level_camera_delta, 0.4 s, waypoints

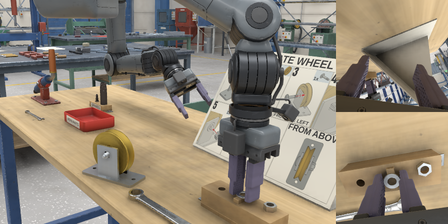R 137 296 596, 0 100 0, 61 0 -79, 25. L 89 268 1080, 47 59 -66, 87 -45 22, 70. Base. Camera 355, 0 25 97, 100 -1 0

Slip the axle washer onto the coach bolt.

R499494501501501499475 L500500500 B500500500
